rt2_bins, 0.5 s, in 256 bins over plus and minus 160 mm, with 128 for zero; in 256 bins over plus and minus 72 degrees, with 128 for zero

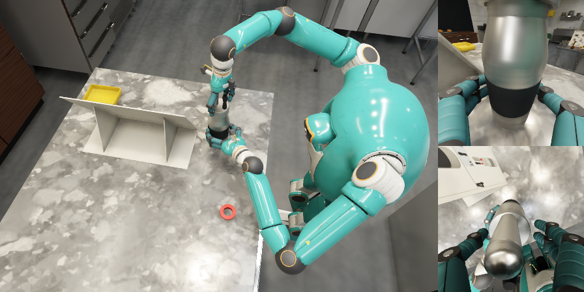R 500 -9 1132, 1 1 -100, -43 -90 -1, 77, tips 0 -48 145, 12 47 147, -12 46 147. L 499 1 998, 60 -76 -25, -79 -61 -1, 70, tips 0 46 145, 12 -41 147, -12 -41 146. Base. Camera 409 697 1912, 7 -56 -82, -99 -16 2

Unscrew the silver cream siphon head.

0 128 128 122 128 128 128 120 128 128 128 128 122 128 128 123 128 128 128 128 128 128 128 143 128 128 128 128 128 128 128 128 128 128 128 128
